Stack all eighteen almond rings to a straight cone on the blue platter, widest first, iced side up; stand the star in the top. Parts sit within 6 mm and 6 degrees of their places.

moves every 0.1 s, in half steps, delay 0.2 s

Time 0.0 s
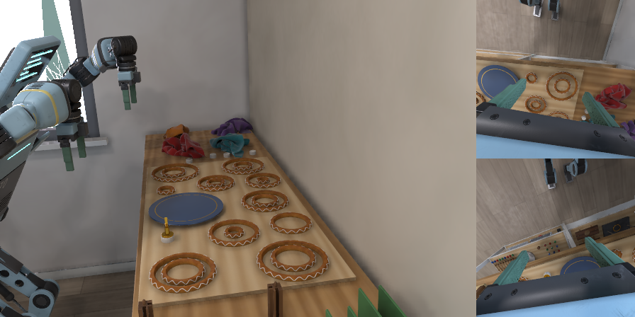C518 R372600573500600500499500600110e351562500 L396578665500600500498500600110e342551713

hold
B503499501
B511495503
B521489506
B531484508
B541480511
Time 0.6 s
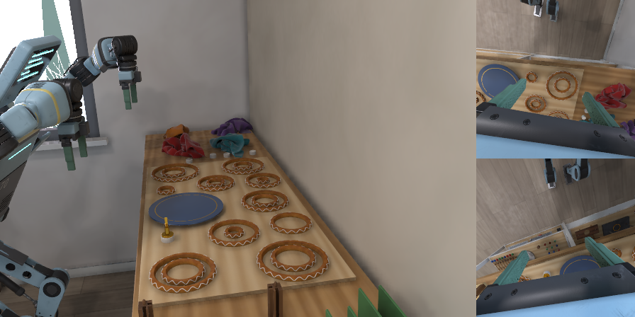C518 R376600572501600500498500600110e356562498 L399577665501600500497500600110e345551711

B549476513
B554474515
B557472515
B558471516
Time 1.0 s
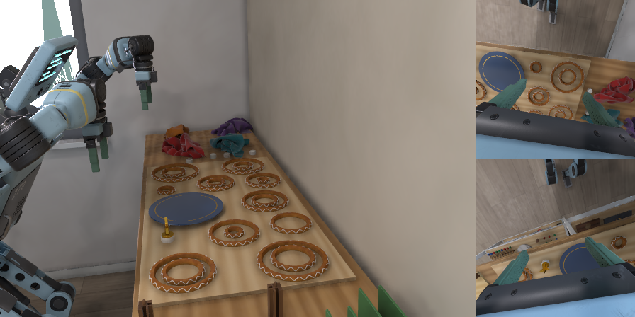C518 R398600566500600500494500600110e380562492 L418578660500600500494500600110e362551705

B558472516
B556473515
B552475514
B546477513
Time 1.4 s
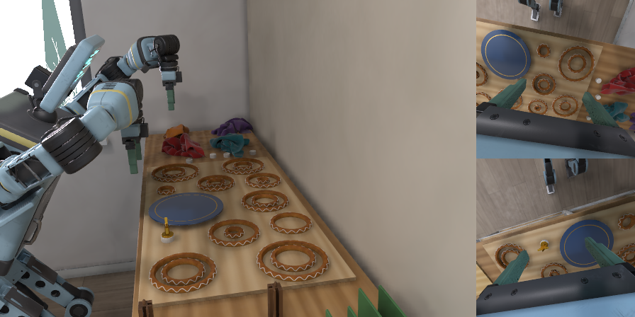C518 R425600561500600500489500599110e411562486 L441578655500600500489500599110e382551697

B538481511
B529486508
B518491505
B507496502
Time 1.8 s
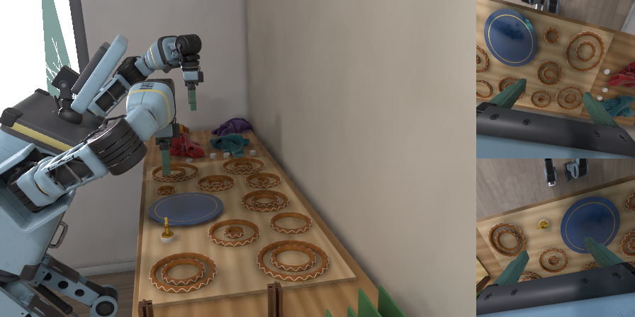C518 R445601557500600500486500599110e432562483 L457578652500600500486500599110e397551693

hold
hold
hold
hold
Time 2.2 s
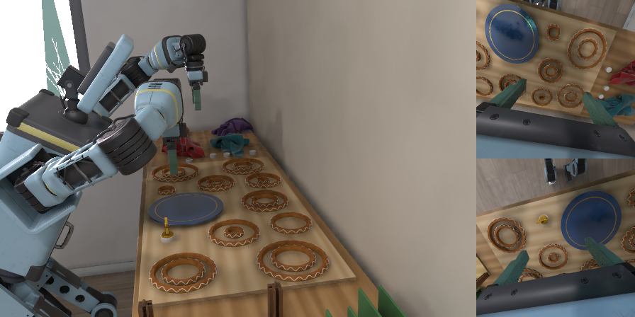C518 R446600557500600500486500599110e435562482 L458577652500600500485500599110e398551692

hold
hold
hold
E498504
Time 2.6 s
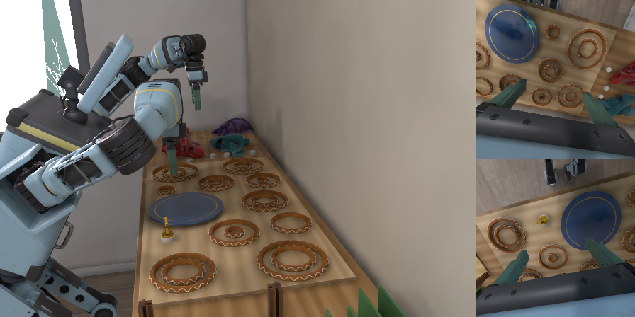C518 R446600557500600500486500599110e434562482 L458578652500600500485500599110e398551692

E491517
E485528
E485528
hold
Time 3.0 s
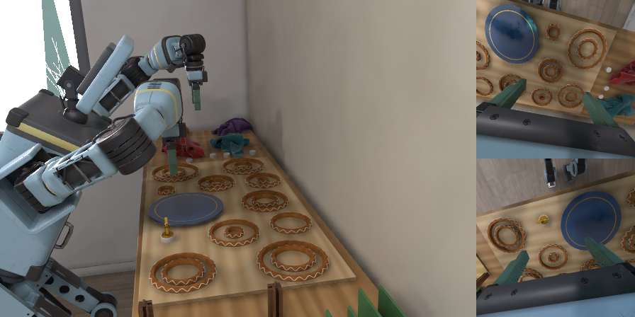C518 R446600557500600500486500599110e434562482 L458578652500600500485500599110e398551692

hold
hold
hold
hold
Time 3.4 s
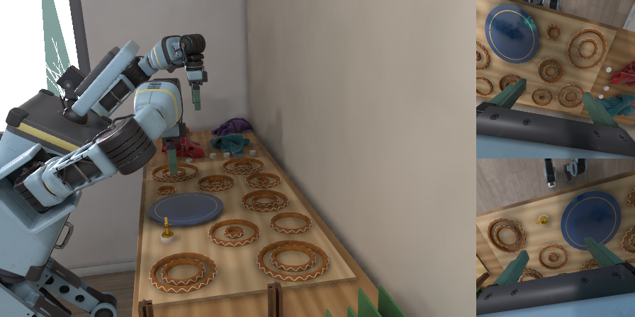C518 R446600557500600500486500599110e434562482 L458578652500600500485500599110e398551692

hold
R500500498500502500497 L500500500500498500497
R503502494500514498500 L497506504500486498500
R504504486501528496500 L493512507501472496494
R507506477501546496500 L488518512499454494500
R511508467503564494500e477496466 L486522516499436494493
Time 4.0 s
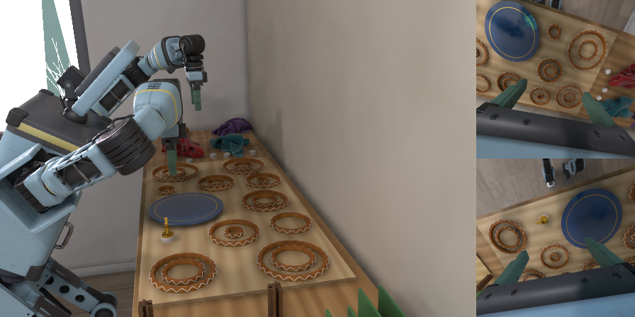C518 R447601556502600500496500600110e434562481 L457579653502600500475500597101e397551694

R514510460505578493500e470496459 L483528520497420492500e475516535
R515510456507588491479e468500455 L481532521496412489492e477532543
R515510454507590491500e478518456 L478534523494410489500e477536543
R515510454509592491485e480524459 L478536525493408491492e476536539
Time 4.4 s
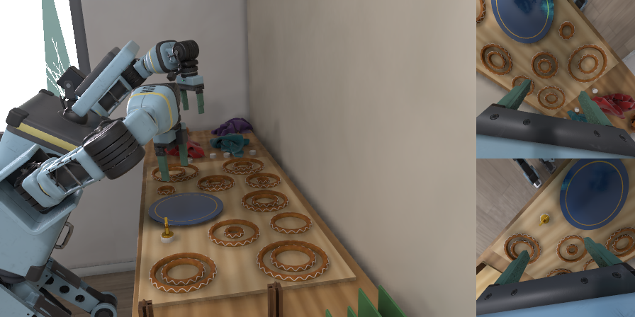C518 R449603548507600502550495587093e428561472 L454585657508600501427505569086e392555701

R517512454511594492500e474520458 L480534525491406491500e476540539
R517510454513592492492e474520460 L480534523490406488492e474538537
R517510454515590492500 L478532523488408488500e469532534
R515512454517590492493e477534462 L478534523486410488493e471536532
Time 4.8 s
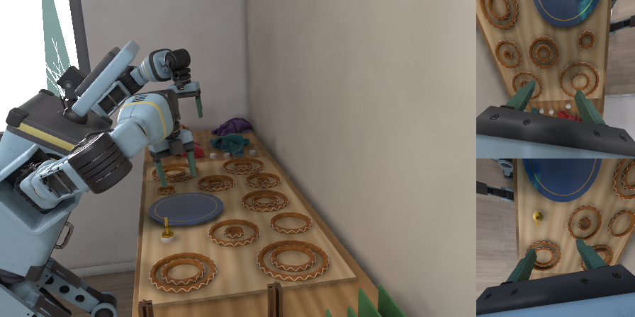C518 R453605538515599503593485534070e423566463 L449592662515599502401515506070e386563709

R515510454517592492500 L480534523484410487500
R517512452519592493492 L480534523482408487492
R517510454521590493500 L478534523480408487500
R515510454523590493492 L478534523478408487492
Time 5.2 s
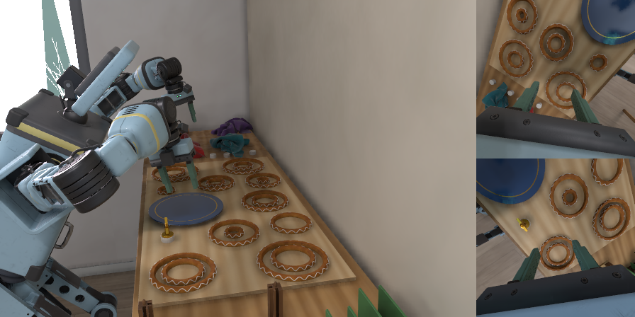C518 R457607528522597504592480466055e417573455 L445600667523597503422520441055e379570716

R515510454525590494500 L478534523476410486500
R515510454527586494495 L480532523475414488495
R514510460525576494500 L483528522477424489500e471538516
R511508469521562495500 L486522516481438491500e480538513
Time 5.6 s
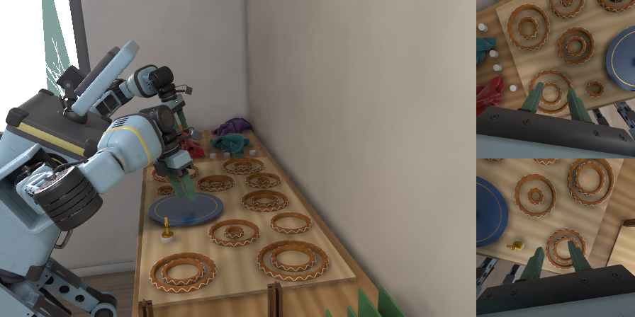C518 R460610518529595505549489414042e410579448 L440607672530595504478511403042e370577721

R507506479514544498500 L490518513487456494500e482524510
R506502487508526499500 L495510507491474495500
R503502492504512499500 L497504504496488497500
R501500496500504498497 L498502502500496500497
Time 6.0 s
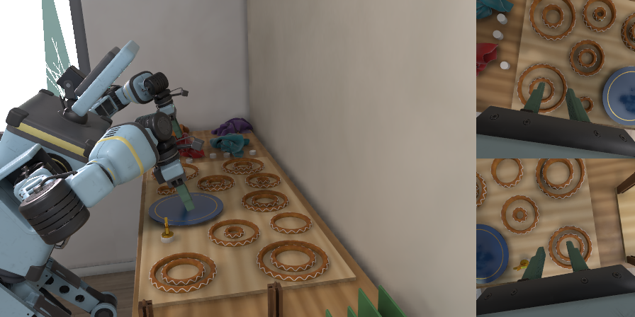C518 R462611513533594505517500401042e406582445 L438611675534594505513500401042e366582723

R500500500500500500497 L500500500500500500497
hold
R500500500500500500500 L500500500
hold
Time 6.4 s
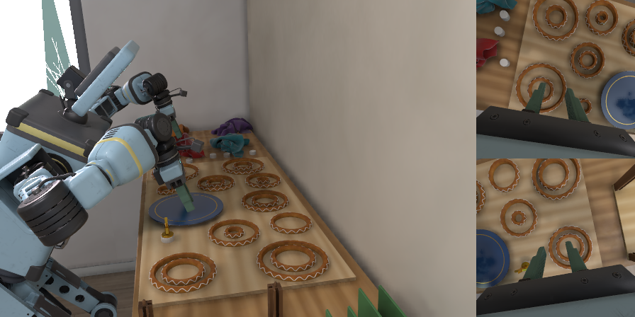C518 R462611512534594505515500401039e406582445 L438611675534594505515500401039e366582723

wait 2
R515502494500504502485 L492506515499496504485
R530506488501510506500 L481512530499492508500
R547514483501516508500 L472530542496488512500
R562522477503522510500 L466548554494486515500
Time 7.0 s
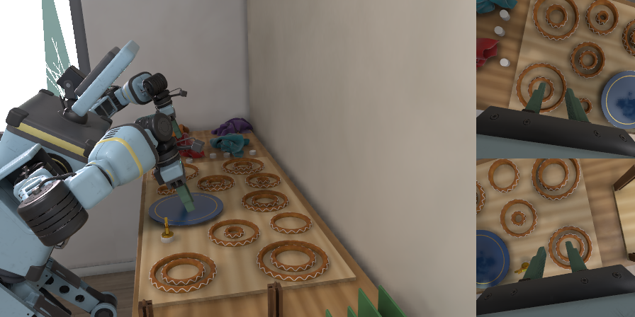C518 R464611511533594505513500401028e407582446 L436612677532594505517500401028e364584724

R575534473502528512500 L461566561493482519500
R582544468502530514500 L458578563495480521500
R582552468502530514500 L459586561495480523500
R580556467502532514500 L461586557493480523500
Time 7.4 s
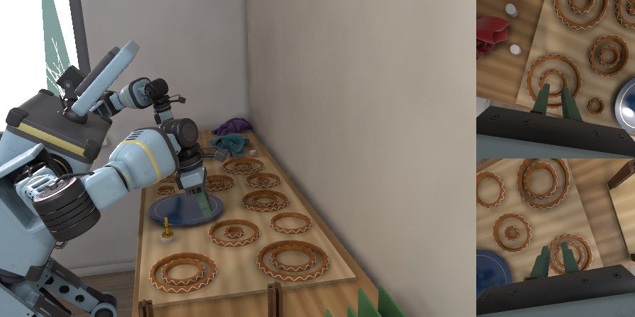C518 R478617506525597501495503400024e415582451 L429623689520598504528498404024e353591726

R579560469502532514500 L467576548495482519500
R577562471504532515500 L472564538496484516500
R575564471504532515500 L480544525497488510500
R573564472502530512500e554514557 L487528516499494506500
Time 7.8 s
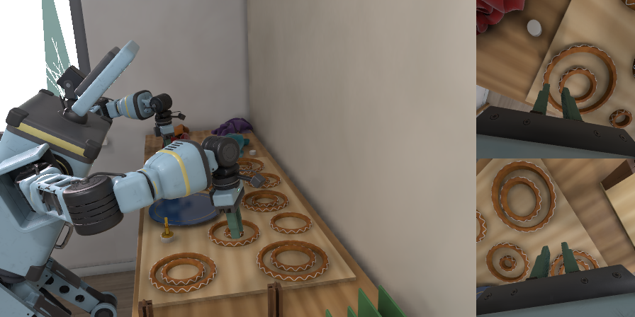C518 R494627500514599499474503403024e423584457 L422639699505600502540499408024e348595726

R564558475501526510500 L495514507499498504500
R551546481501522508500
R534534487501516506500
R523520493501510504500
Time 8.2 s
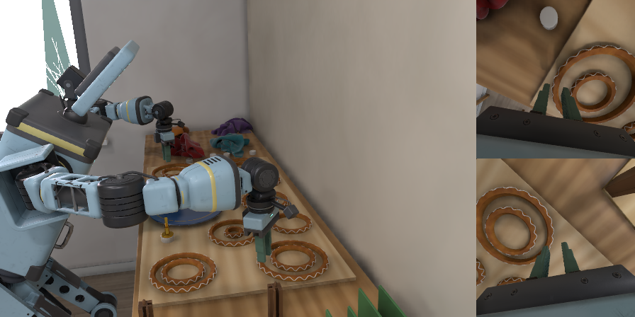C518 R510642494503600500452501413024e436588471 L419646703499600500545500411024e346596726

R510508497
R504502501
hold
hold
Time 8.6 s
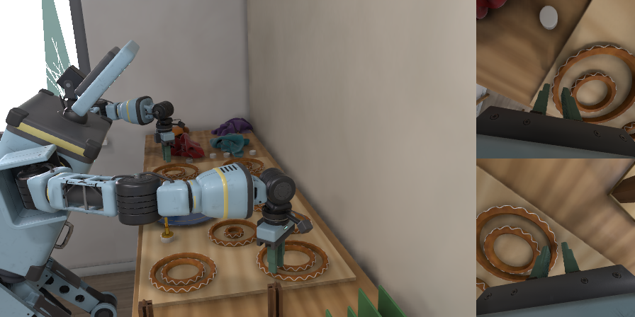C518 R515646493500600500446500416024e439590475 L419646703499600500545500411024e346596726

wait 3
L502516500
L502530500502500498500
L502532500
L500524500500500500496
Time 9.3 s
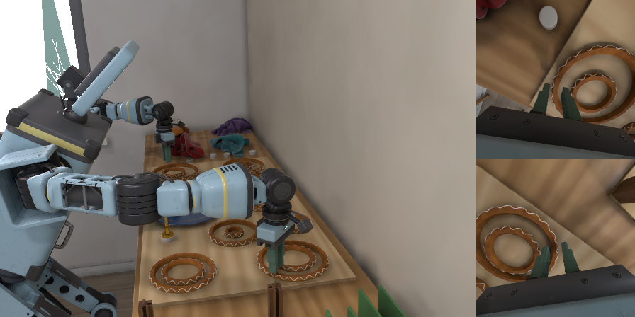C518 R515646493500600500446500416024e439590475 L419648703499600500545500411024e346597726

L500516500
L500508500
hold
hold
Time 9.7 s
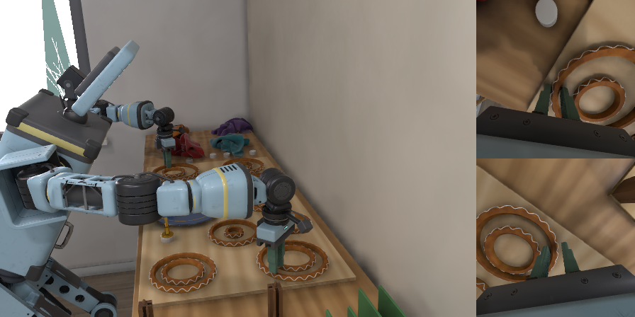C518 R515646493500600500446500416024e439590475 L419653703500600500545500411020e346597726

L500500500500498498496
hold
L500500500500500500496
hold
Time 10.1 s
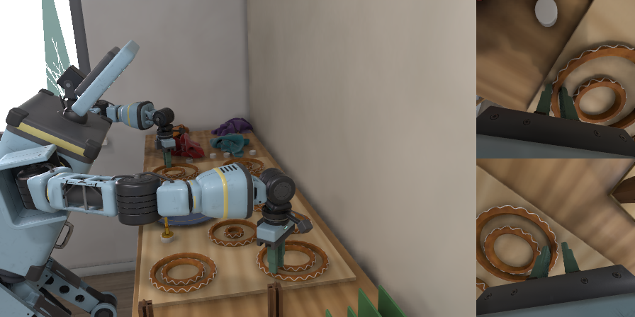C518 R515646493500600500446500416024e439590475 L419653703500600500546500411017e345597726

L500498500500500500496
L500488500
L503476496500500500505
L507470479500504500500
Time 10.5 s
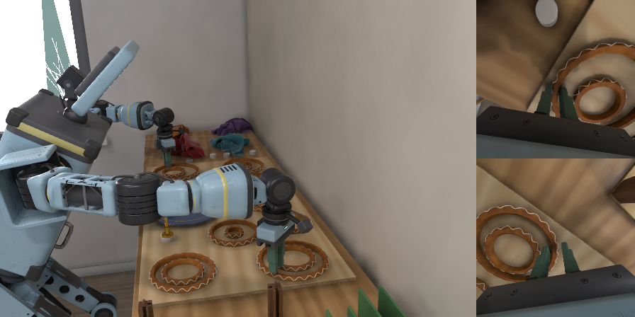C518 R515646493500600500446500416024e439590475 L419653703500600501546500411016e345597726

L515470456500508500500
L524474433500512500500
Re500500498 L531480414498514500500e569476496
L532486404498516500500e578470491
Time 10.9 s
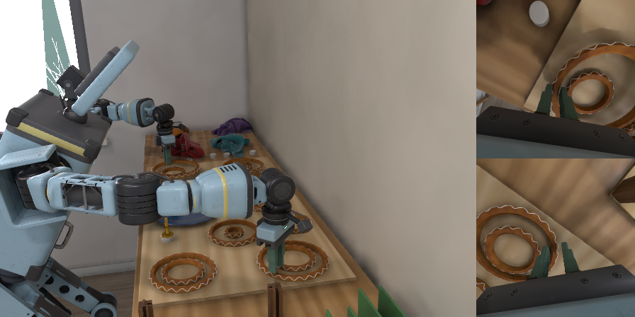C518 R515646493500600500446500416024e439590475 L421647697500600501542501409015e352595726

L534486404500516500500e585470486
L532490404498516502500e590474479
L532492404498516500500
L532492404498514500500
